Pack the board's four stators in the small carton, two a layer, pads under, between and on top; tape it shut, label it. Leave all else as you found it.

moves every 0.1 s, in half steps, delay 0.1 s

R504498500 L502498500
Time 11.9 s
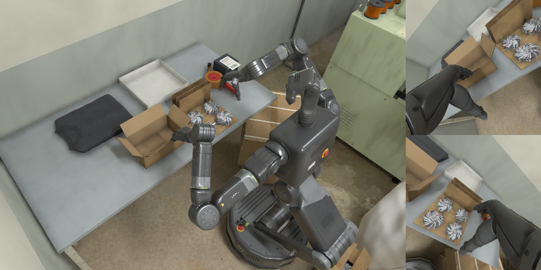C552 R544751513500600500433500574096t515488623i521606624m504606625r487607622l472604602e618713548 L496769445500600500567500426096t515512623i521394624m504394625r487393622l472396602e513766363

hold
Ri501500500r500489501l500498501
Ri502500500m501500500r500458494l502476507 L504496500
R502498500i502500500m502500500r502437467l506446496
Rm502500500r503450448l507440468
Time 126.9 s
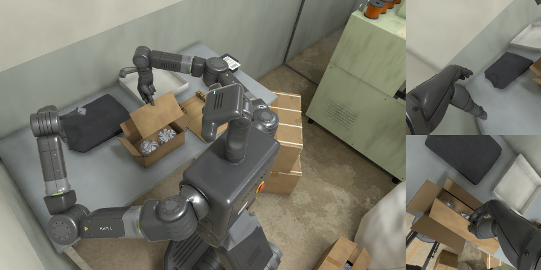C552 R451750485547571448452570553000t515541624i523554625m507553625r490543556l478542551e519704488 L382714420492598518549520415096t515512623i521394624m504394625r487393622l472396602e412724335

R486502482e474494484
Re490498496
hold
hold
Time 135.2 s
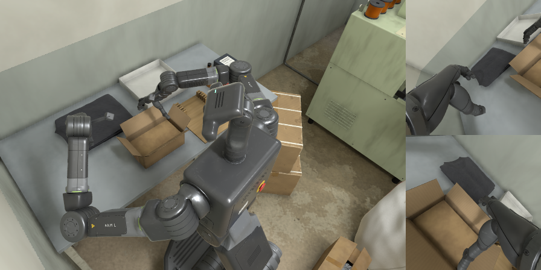C552 R456767486506598481411514544096t515464606i521629607m504630609r487631605l470623586e555714499 L402739432496600509547510412075t515499624i524411625m506406625r490460567l478461560e418737342

R524494514502466524500 L572586539490504496500t500495500i500506500m501505500
R524494514502468526500 L568588539492504496500t500495500i500505500m501505500
R522494512500468526500 L562592536492502496500t500495500i500505500m500505500
R522496512500466524500 L546588524494502496500t500495500i500505500m500505500
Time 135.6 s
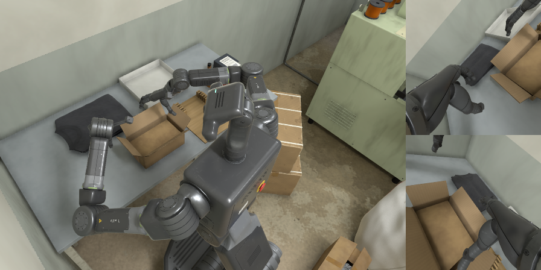C552 R460766490493598482403497522096t515464606i521629607m504630609r487631605l470623586e567716499 L416757441499600502546503411062t515492624i524418625m507412625r490460567l478461560e423745348

R522494514502466524500 L528576512t500495500i500505500m500505500
R522496514502466524500 L508550502t500496500i500505500m500505500
R520494514502466526500 L502524498500500500500t500496500i500505500m500505500
R520494514502466526500 Lt500496500i500505500m500505500
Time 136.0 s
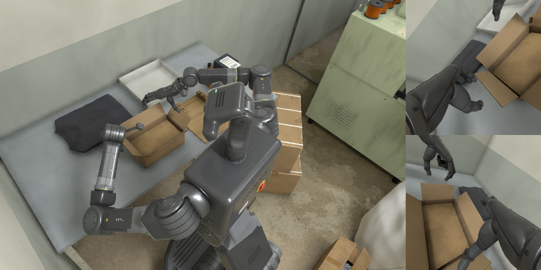C552 R464765493481596479402481499096t515464606i521629607m504630609r487631605l470623586e574718498 L421771444500600500545500411050t515487624i524424625m506419625r490460567l478461560e427750348

R522494514502466526500 Lt500496500i500505500m500505500
R522496514502466524500 Lt500496500i500505500m500505500
R520496512502464526500 Lt500496500i500505500m500505500
R520496512502464526500 Lt500496500i500505500m500505500
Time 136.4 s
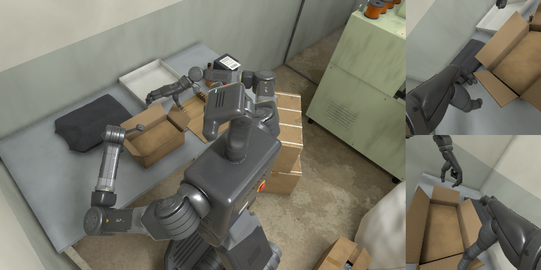C552 R468764496470592475410464477096t515464606i521629607m504630609r487631605l470623586e577724496 L421771444500600500545500411039t515482624i524431625m506425625r490460567l478461560e427750348

R520496512502466526500 Lt500496500i500505500m500505500
R520496514502466524500 Lt500496500i500505500m500505500
R520496514502466524500e476516498 Lt500496500i500505500m500505500
R518496512502470522500 Lt500496500i500505500m500505500
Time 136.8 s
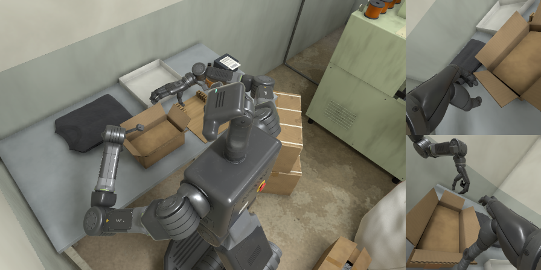C552 R471764499461586467425450456096t515464606i521629607m504630609r487631605l470623586e574729495 L421771444500600500545500411028t515477624i524437625m506431625r490460567l478461560e427750348

R514494510502476518500 Lt500496500i500505500m500505500
R510496504502484512500 Lt500495500i500505500m500505500
Lt500495500i500505500m500505500
Lt500495500i500505500m500505500
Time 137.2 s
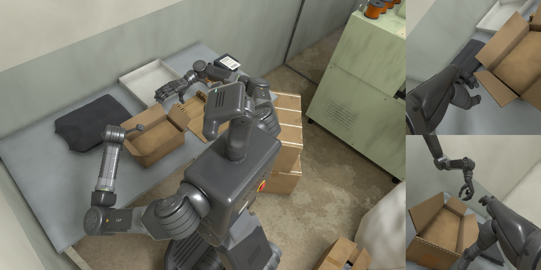C552 R474763501456582462439442446096t515464606i521629607m504630609r487631605l470623586e571731494 L421771444500600500545500411017t515472624i524443626m506438625r490460567l478461560e427750348

Lt500495500i500506500m500505500
R500498498 Lt499495500m500505500
Lt499495500m500505500
Lt500495500m500505500
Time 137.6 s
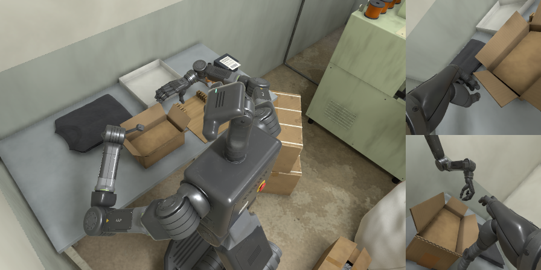C552 R474763501457582462439442446096t515464606i521629607m504630609r487631605l470623585e571731494 L421771443500600500545500411004t515466624i524449626m506444626r490460567l478461560e427750348

R498498496 L498498496t500495500m500505500
R498496494500498500500 Lt500495500
L496498496t500495500
L498498496t500497499i499501499m500502499r500500499l501500499
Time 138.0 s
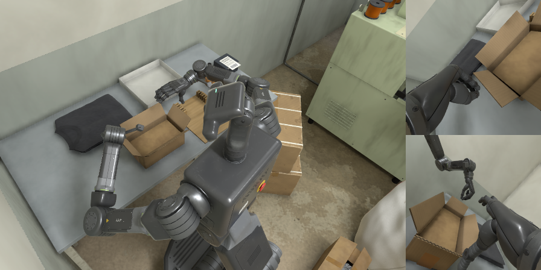C552 R473763501457582462439442445096t515464606i521629607m504630609r487631605l470623585e571731495 L421771443500600500545500411000t515461625i524450626m506449626r490460567l478461560e427750348

Lt501493498i499503499m500503498r500499498l501500498
Lt501493497m499504498r500500497l501500497
L502500498t500496499i500502499m500502499r500500497
L502520498m500502499r500500497l500500497
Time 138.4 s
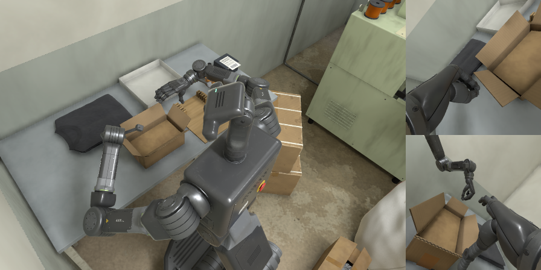C552 R473763501457582461439442445096t515464606i521629607m504630609r487631605l470624585e571731495 L420771443500600500545500411000t515458624i524450626m506450625r490460564l479461558e427750347

L504542502l500499498
L520538516r500499498
L540514532l500499499
L554492546
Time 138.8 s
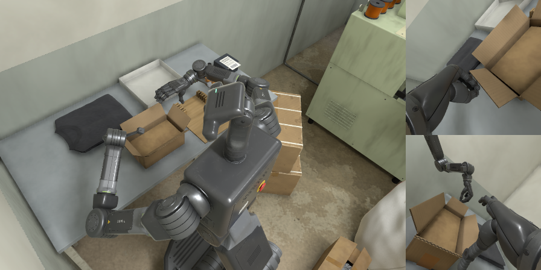C552 R473763500457582461439442445096t515464606i521629607m504630609r487631605l470624585e571731495 L422777445500600500545500411000t515459625i524451625m507450625r490459561l479460555e429753350

L564494550
L564510550
R500502500 L558514550e524502550
R496522494 L550530540
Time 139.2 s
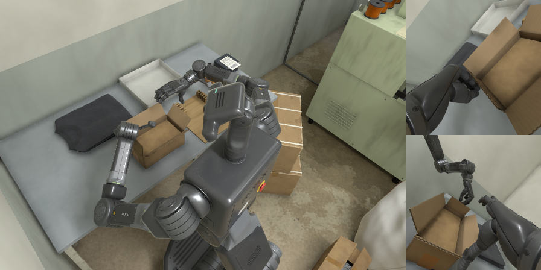C552 R473763501457582461439442445096t515464606i521629607m504630609r487631605l470624585e571731494 L434777455500600500545500411000t514459625i524451625m507450625r490459561l478460555e434753360

R490542486 L544544534
R474534472 L534554522
R456510458502502500500 L522550512
R442492446504502496500 L510508498
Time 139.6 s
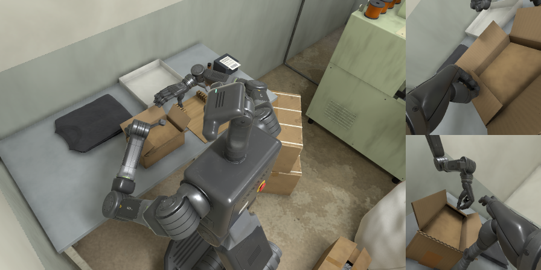C552 R470769498457582461439442445096t515463606i521629607m504630609r487631605l470624585e568735493 L441786462500600500545500411000t514459625i524451625m507450625r490459561l478460555e439756364

R438494440506500492500t500501501e470496502 L504458486t502492497i499503499m499504498
R438510440510500488500e458494504 L506416470504500502500t502488495i498505498m499506497r500499498l500500499
R442530446514500484500e456494502 L514404456506500506500t502487495i498506498r500499497l500499498
R454540456518500482500t501501501 L538422438514500514500
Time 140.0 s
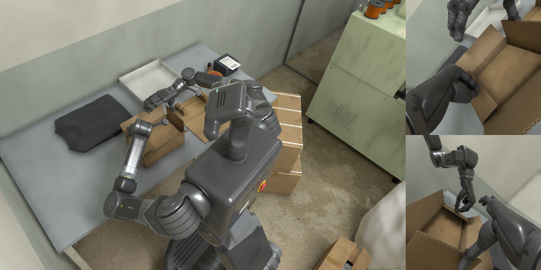C552 R459770488463587467435450442096t515463606i521629607m504630609r487631605l470624584e560733494 L443777459499600501545502411000t515457624i524451625m506450625r490459560l478460554e436754363

R464540464518500480500 L559450422524500520500r500499498l500499498
R476538474518500480500 L575478409528500526500r500499498l500499498
R482540478518500480500 L579492405530500528500e513542426
R486542484520500480500 L577512411528500526500t501490496i498504498r499499498l500500498e521542424
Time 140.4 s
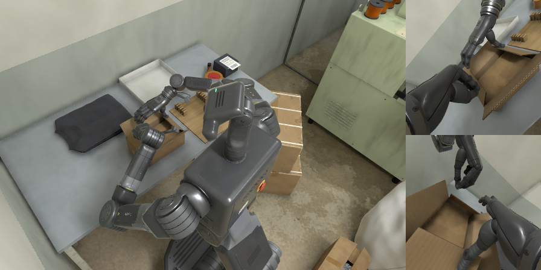C552 R452778482476595479429468437096t515463606i521629607m504630609r487631605l470624584e553731494 L454768445484597517543522413000t515457624i524451625m506450625r490457557l478458552e437761350

R488544488518500480500t501501502 L569532423526500522500t501498499i499501499m500501499e529542424
R492544492518500480500 L552548448518500514500i500500499m500501500r500500501l501501501e530534436
R496542494518500480500 L528554476t501498499i500501500r500501503l501501503
R498538498516500482500 L498536510502500502500i500501500r500501503l501501503
